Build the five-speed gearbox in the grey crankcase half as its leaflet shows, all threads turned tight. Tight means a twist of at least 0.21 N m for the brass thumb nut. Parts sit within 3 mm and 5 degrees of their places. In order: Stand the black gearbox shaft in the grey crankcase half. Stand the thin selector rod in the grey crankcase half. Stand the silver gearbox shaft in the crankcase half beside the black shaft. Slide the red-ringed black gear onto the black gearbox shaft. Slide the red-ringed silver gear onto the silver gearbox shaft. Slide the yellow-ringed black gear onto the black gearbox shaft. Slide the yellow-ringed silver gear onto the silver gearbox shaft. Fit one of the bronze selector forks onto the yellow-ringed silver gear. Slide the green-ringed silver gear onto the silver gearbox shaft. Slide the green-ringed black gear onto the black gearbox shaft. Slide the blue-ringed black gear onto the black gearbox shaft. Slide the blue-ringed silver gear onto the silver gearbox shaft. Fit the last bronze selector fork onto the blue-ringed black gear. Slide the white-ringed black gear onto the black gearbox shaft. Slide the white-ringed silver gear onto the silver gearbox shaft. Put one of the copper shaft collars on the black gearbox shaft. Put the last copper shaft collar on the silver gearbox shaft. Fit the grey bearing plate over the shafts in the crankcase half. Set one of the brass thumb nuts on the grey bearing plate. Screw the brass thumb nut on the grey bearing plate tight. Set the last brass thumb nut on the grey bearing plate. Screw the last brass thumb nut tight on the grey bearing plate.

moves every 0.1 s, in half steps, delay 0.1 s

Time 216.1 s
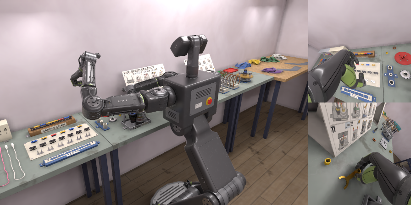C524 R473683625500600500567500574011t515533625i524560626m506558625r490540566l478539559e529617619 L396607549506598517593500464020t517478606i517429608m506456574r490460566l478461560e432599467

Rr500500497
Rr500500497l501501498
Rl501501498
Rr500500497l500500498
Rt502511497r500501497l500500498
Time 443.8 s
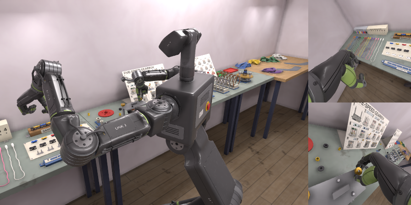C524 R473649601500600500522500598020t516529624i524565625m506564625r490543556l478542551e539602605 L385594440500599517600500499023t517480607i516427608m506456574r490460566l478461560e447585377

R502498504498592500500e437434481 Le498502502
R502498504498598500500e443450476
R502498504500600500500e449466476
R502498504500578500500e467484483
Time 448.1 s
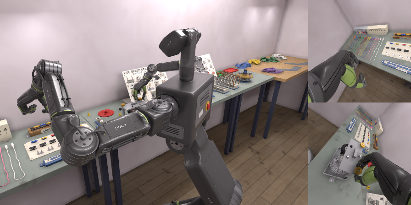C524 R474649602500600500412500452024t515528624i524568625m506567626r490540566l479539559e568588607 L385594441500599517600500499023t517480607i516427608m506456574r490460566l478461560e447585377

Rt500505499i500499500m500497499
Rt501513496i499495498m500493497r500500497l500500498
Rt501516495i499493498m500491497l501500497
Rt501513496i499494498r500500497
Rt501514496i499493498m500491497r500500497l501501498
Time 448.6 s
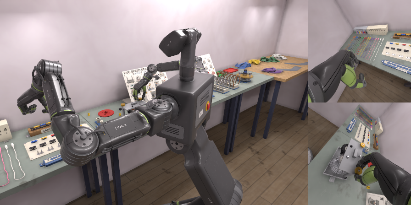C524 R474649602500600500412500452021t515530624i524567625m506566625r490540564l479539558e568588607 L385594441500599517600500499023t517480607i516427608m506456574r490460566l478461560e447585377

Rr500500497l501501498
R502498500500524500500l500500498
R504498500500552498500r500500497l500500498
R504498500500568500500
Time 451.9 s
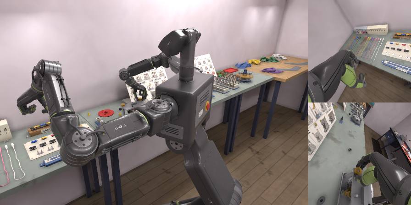C524 R474649601500600501595500533022t515528624i524566625m506564625r490543556l478542551e521577597 L385594441500599517600500499023t517480607i516427608m506456574r490460566l478461560e447585377

Rt500493500i500508501m500509500r500499504l500499504
Ri500504501m500507500l500499503
Rt500496500m500504500r500499507l501498506
Rt500499500l500499503
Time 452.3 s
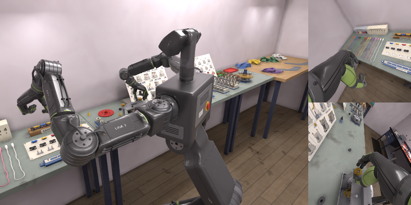C524 R474649601500600501595500532036t515522624i524573625m506572625r491541559l478541553e521577597 L385594441500599517600500499023t517480607i516427608m506456574r490460566l478461560e447585377

Rr500500504
R502498500500492500500i500501500l500500502
R504498502500454500500r500500502
R504498502500412500500e526478509
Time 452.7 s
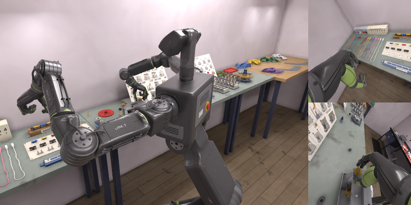C524 R473649601500600500594500535037t514520624i524572626m506573625r491540564l478540557e521577597 L385594441500599517600500499023t517480607i516427608m506456574r490460566l478461560e447585377

R504500500500392500500l500500502
R506498500500388500500
R504498502500388500500l501499501e569482521
R504500502500388500500e583506526
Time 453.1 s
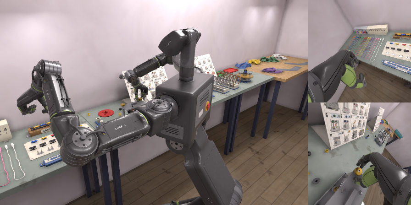C524 R474649601500600500556500583038t514520624i524573626m506573625r491540565l478540559e530572600 L385594441500599517600500499023t517480607i516427608m506456574r490460566l478461560e447585377

R504500502500388500500
R504500502500388500500e615538527
R504498502502388500500
R504498502502390502500
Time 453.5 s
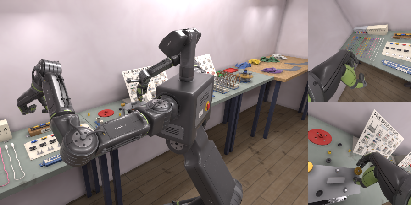C524 R474649601500600499466501594038t514520624i524573626m506573625r491540566l479539559e551576606 L385594441500598517600500499023t517480607i516427608m506456574r490460566l478461560e447585377

R502498502500402502500
R502500502500414500500
R500500502500420500500e540506496
R500498504500428500500
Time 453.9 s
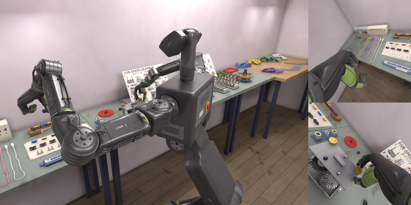C524 R474649601501600500411500546038t515520624i524573626m506573625r491540566l479539559e569581606 L386593441500599517600500499023t517480607i516427608m506456574r490460566l478461560e447585377

R500498504500434500500
R502498502500436500500e502518502
R504498502500436500500e496528502
R504500502500432500500e486530505
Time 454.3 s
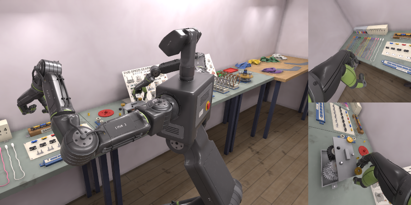C524 R474649602501600500400501497038t515520624i524573626m506573625r491540566l479539559e572583606 L385594441500599517600500499023t517480607i516427608m506456574r490460566l478461560e447585377

R502498498500428500500e472534507
R500498498500444502500t500505500i500494500m500495500
R500500498500472502500
Rt500505500i500494500m500495500
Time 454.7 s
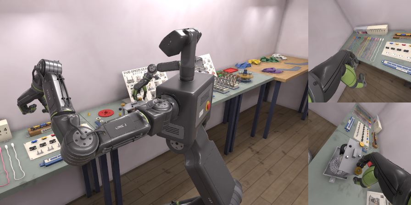C524 R474649602500600500412500452036t515521624i524572626m506573625r491540566l479539559e568589607 L385593441500599517600500499023t517480607i516427608m506456574r490460566l478461560e447585377

Rt500504500i500494500m500495500
Rt500504500i500494500m500495500
Rt500504500i500499500m500495500
Rt500505500i499499499m500500499
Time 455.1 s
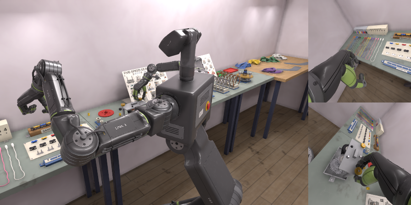C524 R474649601499600500414500450024t515527624i524566626m506566626r491540566l479539559e567589607 L385594441500599517600500499023t517480607i516427608m506456574r490460566l478461560e447585377

Rt501505499i499494499m500497499
Rt501512496i498489497m500493497r499500498l500501498
Rt502519493i498485496m499489496r499500497l500500497
Rt502520493m499489495
Ri498486496r500500497l501500497
R504498502500516500500r500500497
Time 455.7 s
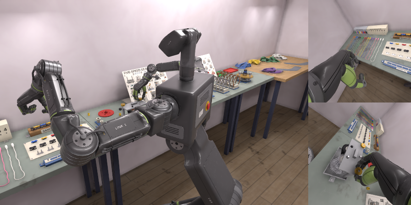C524 R474649601500600500414500450020t515529624i524565626m506564625r490540563l479539557e567589607 L385594441500599517600500499023t517480607i516427608m506456574r490460566l478461560e447585377

R504498502500544500500m500490497l501501498
R504500502500564500500r500501497l500500498
R504500502500572500500
R504500502500572500500m500490496r500501497l500500498
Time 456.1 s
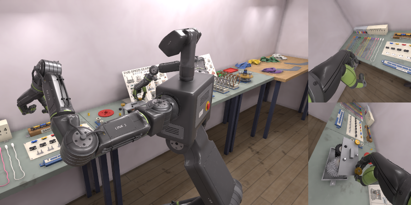C524 R474649601500600500402500481020t514530624i524564626m506564625r490540559l479540554e571588606 L385594441500599517600500499023t517480607i516427608m506456574r490460566l478461560e447585377

R504500502500572500500
R506500502500574500500
R504500502500580500500r500501499l500501499
R504500502500586500500
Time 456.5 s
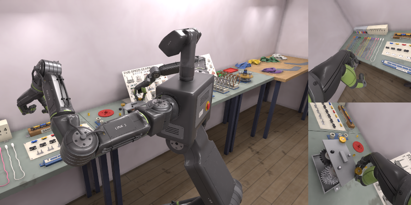C524 R474649601500600500406500534020t515530624i525564626m506564625r490541557l479540552e573588606 L385594441500599517600500499023t517480607i516427608m506456574r490460566l478461560e447585377

R504500502500594500500
R504498502500604500500r500501499l500501499
R504498502500612500500e396492501
R504498502500614500500
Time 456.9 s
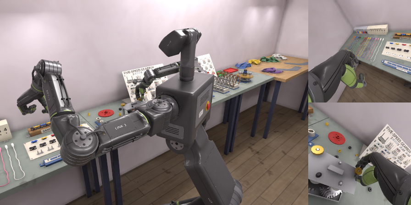C524 R474649601499600500452500587020t515529624i524564626m506564625r490542556l478541551e561588608 L385594441500599517600500499023t517480607i516427608m506456574r490460566l478461560e447585377

R504498502500614498500
R504498500500614498500e399494480
R504498500500612500500t502522493e403470472
R504498500500612500500e415452468
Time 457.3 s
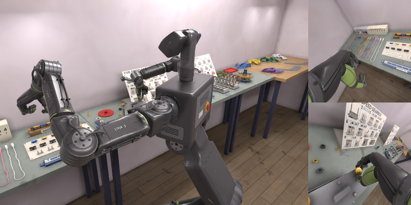C524 R474649601500600500533500594020t514528624i524563626m506563625r490543556l478541551e538587605 L385594441500599517600500499023t517480607i516427608m506456574r490460566l478461560e447586377

R504498500500612500500e424446463
R504496500500612500500e436454463
R504496500498584502500e459476476
R502496500498540502500
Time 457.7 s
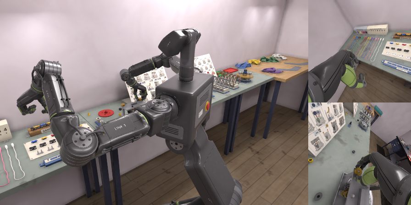C524 R474649601500600501591499541020t514529624i524563626m506563625r490543556l478541551e522577598 L385594441500599517600500499023t517480607i516427608m506456574r490460566l478461560e447585377

hold
R504496500500500500500
Rt505522493
hold
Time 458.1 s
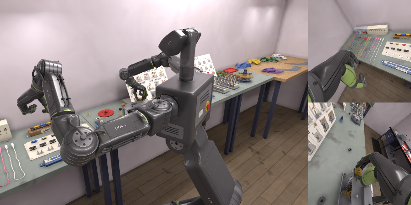C524 R474649601500600500595500532020t513528624i524563626m506564625r490543556l478541551e521576597 L385594441500599517600500499023t517480607i516427608m506456574r490460566l478461560e447585377

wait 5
R502494500
hold
hold
Rt503516496i498492498m500494498
Rt501505499i500498499m500498499
Rt500499500i500501500m500501500
Rt500497500i500503500m500503500
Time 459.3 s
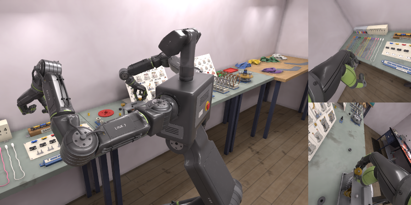C524 R473649601500600500595500532021t514528624i524564626m506564625r490543556l478541551e520576597 L385594441500599517600500499023t517480607i516427608m506456574r490460566l478461560e447585377

Rt500495500i500506500m500505500
Rt501491499i499510499m500509499r500498503l501498503
Rt501495500i499507499m500506500r500498506l501498505
Rr500499505l500499504
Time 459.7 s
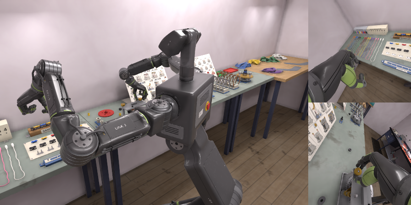C524 R473649601500600500595500532032t514523624i524570626m506570625r490542557l478541551e521576597 L385594441500599517600500499023t517480607i516427608m506456574r490460566l478461560e447585377

R504500500500488500500i500499500r500500503l500500502
R504500500500448500500i500499500r500500502l500500502
R504500502500410500500r500500502
R506498502500392500500e545472514
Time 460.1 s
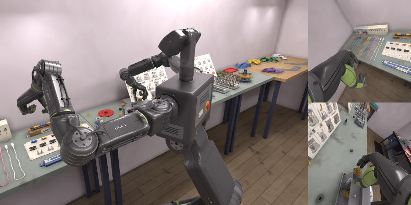C524 R473649601500600500588500548038t515520624i524573625m506573625r490541562l478540556e522575597 L385594441500599517600500499023t517480607i516427608m506456574r490460566l478461560e447585377

R506498502500386500500r500500502l500500502
R504498502500386500500r500500502
R504500502500388500500e589514530
R502500500500388500500r500500502l501500501e603532531
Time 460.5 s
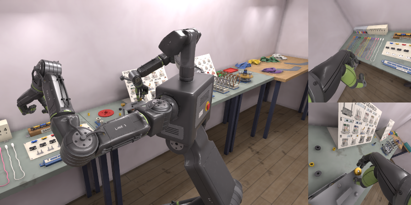C524 R474649601500600500525500597037t515520624i523573625m506573625r490541564l478539558e535571602 L385594440500598517600500499023t517480607i516427608m506456574r490460566l478461560e447585377

R502500502502386500500l501500501
R504500502502386502500
R504498502500390502500
R502498502500404500500
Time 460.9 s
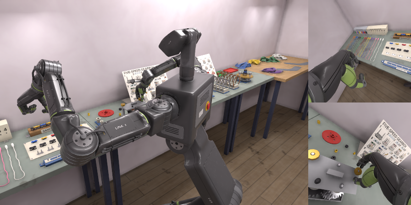C524 R474649601501600500453500588037t515520624i523573625m506573625r490541566l479539559e558577607 L385594441500599517600500499023t517480607i516427608m506456574r490460566l478461560e447585377

R502498504500420500500
R502498502500426500500
R500498502500430502500
R500498502500434502500
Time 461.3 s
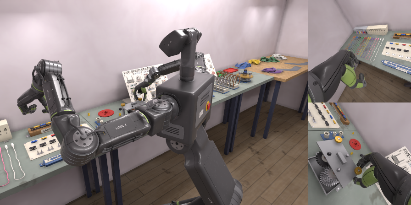C524 R474649601501600500405501532037t515520624i523573625m506573625r490541566l479539559e571581606 L385594441500599517600500499023t517480607i516427608m506456574r490460566l478461560e447585377

R502498502500434500500e500518502
R502498502500432500500e490530504
R502498500500430500500e484532505
R502498498500428500500e470534507
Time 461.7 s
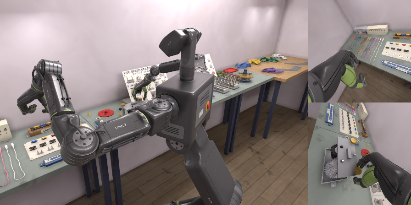C524 R474649602500600500401500484037t515520624i523573625m506573625r490541566l479539559e572585606 L385593441500599517600500499023t517480607i516427608m506456574r490460566l478461560e447585377

R502496498500442502500t500505500i500496500m500495500
R502496498500470502500
Rt500505500i500496500m500495500
Rt500504500i500496500m500495500
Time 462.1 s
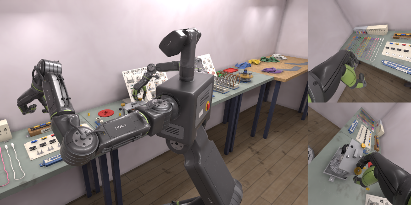C524 R474649602500600500415499447031t515524624i523570625m506569626r490541566l479539559e567590607 L385594441500599517600500499023t517480607i516427608m506456574r490460566l478461560e447585377

Rt500504500i500496500m500495500
Rt500504500i500496500m500499500
Rt500504500i500501500
Ri500498500m500497499
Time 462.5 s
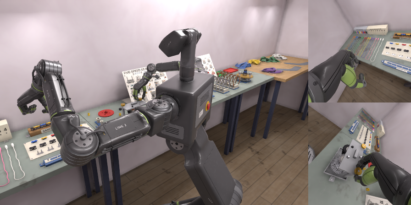C524 R474649601500600500415500447024t515528624i524567625m506566626r490541566l479539559e567590607 L385594441500599517600500499023t517480607i516427608m506456574r490460566l478461560e447585377

Rt501510497i499494498m500492497r500500498l500500499
R502500500t501514496i499491498m500490497r500500497l500500497
Rm500490496
Rt501515496i499491498r500500497
R504500500500516500500m499491497r500500497l501501498
R504500500500546500500t502516495l501501498
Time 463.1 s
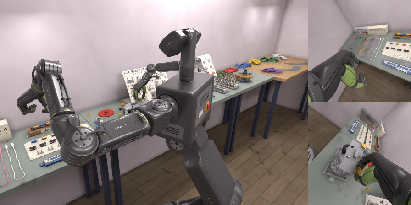C524 R474649602500600500415500447020t515530624i524565625m507565625r490541563l479539557e567590607 L385594441500599517600500499023t517480607i516427608m506456574r490460566l478461560e447585377

R504500502500568500500t502517495m499490497r499500497l501501498
R504500502500574500500t503519494i498490497m500489496l500500498
R504500500500574500500t502520494i498489497r500500497l500500498
R502500500500574500500t502519493l500500498
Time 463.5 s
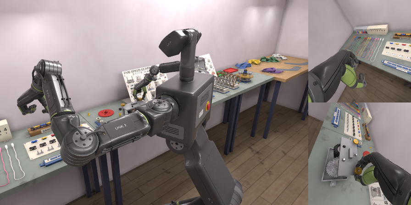C524 R474649601500600500401500487020t515530624i524566625m506565626r490541560l479540554e573589606 L385594441500599517600500499023t517480607i516427608m506456574r490460566l478461560e447585377

R504500500500576500500r500501498l500501498
R504500502500580500500r500501498
R502500502500584500500
R502500502500596500500
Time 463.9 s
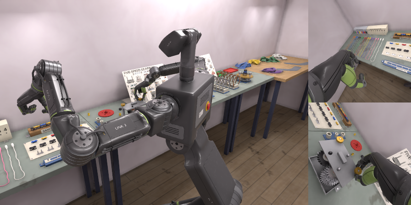C524 R474649601500600500409500541019t516530624i524566626m506564625r490541557l478541552e572589606 L385594441500599517600500499023t517480607i516427608m506456574r490460566l478461560e447585377

R502500502500606500500r499501499l500501499
R502500502500612500500
R502498502500614500500
R502498502500616500500
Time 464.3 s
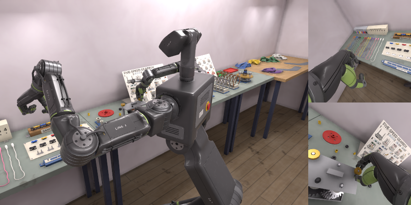C524 R474649601500600500462500592020t516529624i524564625m506563625r490542556l478542551e555589608 L385594441500599517600500499023t517480607i516427608m506456574r490460566l478461560e447585377

R502500500500616500500e397488480 Le500502500
R502500500498614500500e403454472
R502498500498614500500e412434466
R502498500500614500500e422438461
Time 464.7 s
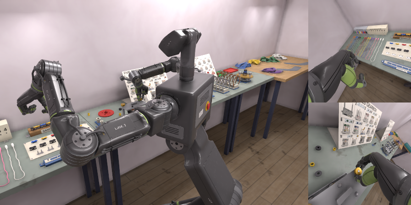C524 R474649601500600500543500590020t515529624i524564625m506563625r490542556l478542551e534586604 L385594441500599517600500499023t517480607i516427608m506456574r490460566l478461560e447585377

R502498502500614500500e438452463
R502496502498582502500
R502496502498536502500e486492491
hold
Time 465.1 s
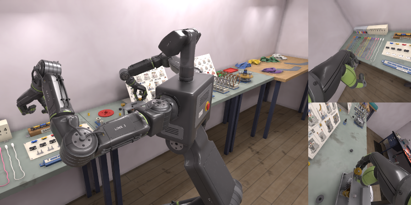C524 R473649601500600501594500535020t514529624i524564625m506563625r490542556l478542551e521577597 L385594440500599517600500499023t517480607i516427608m506456574r490460566l478461560e447586377

hold
Rt504522493m500491497r500501500
hold
hold
Rt503519494i498491497m499492496
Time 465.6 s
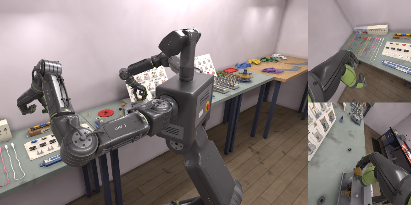C524 R473649601500600500595500532020t514529624i524564625m506564626r490543556l478542551e521576597 L385594441500599517600500499023t517480607i516427608m506456574r490460566l478461560e447586377

R504498500500500500500t501509498i499496499m500496499
Rt500499500i500501500m500501500
Rt500497500i500503500m501503500
Rt500496500i500504500m500505500
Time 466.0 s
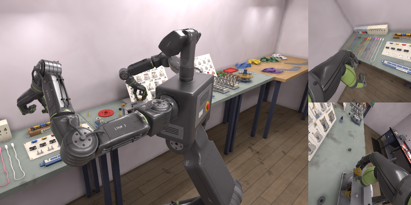C524 R474649601500600500595500532023t514527624i524565625m506565626r490543556l478542551e521576597 L385594441500599517600500499023t517480607i516427608m506456574r490460566l478461560e447586377

Rt500493500i500508500m500509500r500499502l500499501
R502498502i500506500r500500504l501497503
Rt501497500m500504500r500499504l500498504
R502498500500498500500r500498506l501498506
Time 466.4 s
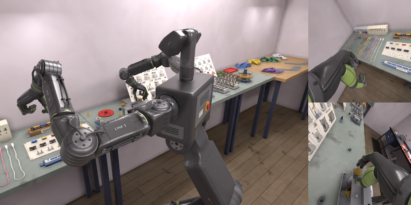C524 R474649601500600500595500532037t514521624i524573625m506573626r490542559l478540553e521576597 L385594441500599517600500499023t517480607i516427608m506456574r490460566l478461560e447586377

R504500500500466500500r500498505
R504500502500420500500r500500503l501500504
R504498502502394500500r500500502l500500502e541474514
R504498502502386500500r500500502l500500502
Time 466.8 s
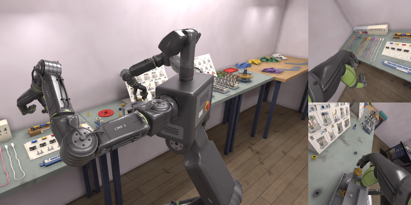C524 R474649601500600500575500566037t515521624i524573625m506573626r490541564l479539558e523575598 L385594441500599517600500499023t517480607i516427608m506456574r490460566l478461560e447586377

R504498500500386500500
R504500500500386500500
R504500502500386500500e603524531
R504498502500386500500
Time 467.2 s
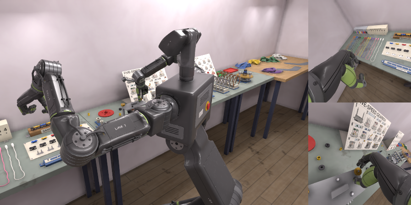C524 R474649601500600500511500599037t515521624i524573625m506573626r490541566l478539560e538572603 L385594441500598517600500499023t517480607i516427608m506456574r490460566l478461560e447586377

R504498502500388500500
R502498502500390500500
R502498502500400502500
R502498504500414502500
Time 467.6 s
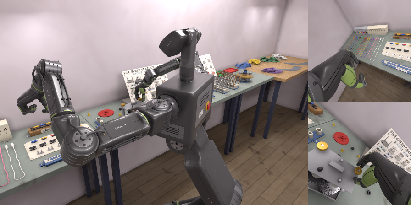C524 R474649601501600500427501568037t515521624i524573625m506573626r490541566l478539560e561578607 L386593441500599517600500499023t517480607i516427608m506456574r490460566l478461560e447586377

R502500502500424502500
R500498502500428500500
R500498502500432500500
R500498502500434502500
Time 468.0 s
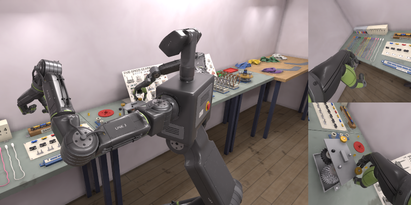C524 R474649601501600500402501518037t515521624i524573625m506573626r490541566l478539560e572581606 L385594441500599517600500499023t517480607i516427608m506456574r490460566l478461560e447586377

R502498502500434502500e496520502
R502498502502430500500e488536505 Le502496498
R504498500502428500500e476540507
R502496498500428500500t500504500i500495500m500494499e466534507
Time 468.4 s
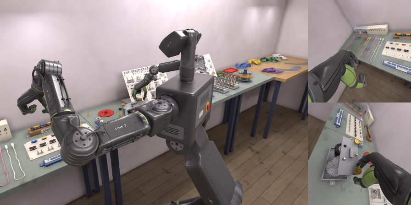C524 R474649602500600501405500469037t515521624i524573625m506573626r490541566l478539560e571586606 L385593441500599517600500499023t517480607i516427608m506456574r490460566l478461560e447586377

R500498498500452500500
Rt500504500i500495500m500494500
R502496498500496502500t500504500i500495500m500495500
R504496498i500495500m500495500
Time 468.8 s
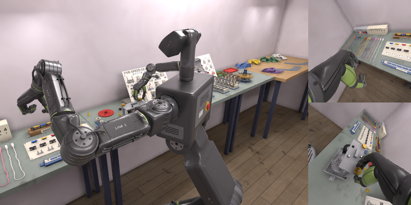C524 R474649602500600500417500444027t515525624i524568625m506567625r490541566l478539560e566590607 L385594441500599517600500499023t517480607i516427608m506456574r490460566l478461560e447585377

R504498500500500500500t500503500i500495500m500495500
Rt500504500i500500499m500500499
Rt500501500i500500499m500500499
Rt500506498i499494498m500495498l501500499
Rt501513496i498489498m500490497r500500497l501500497
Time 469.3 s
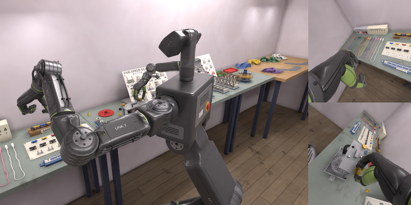C524 R474649602500600500417500444023t515528624i524567625m506566625r490541566l478539560e566590607 L385594441500599517600500499023t517480607i516427608m506456574r490460566l478461560e447585377

Rt502520494i498486497m499487496
Rr500500497
R504498500500504500500r500500497l501500497
R504500502500528500500m500490496
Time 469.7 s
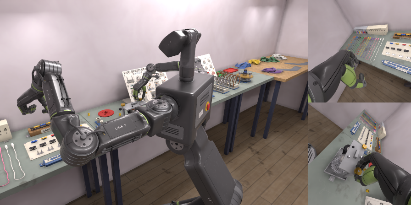C524 R474649601500600500417500444020t515529624i524565626m506563625r490540563l479539557e566590607 L385594441500599517600500499023t517480607i516427608m506456574r490460566l478461560e447585377

R504500502500558500500r500500497
R506500502500574500500t502519494r500500497l500500498
R506500502500576500500
R504500502500574500500
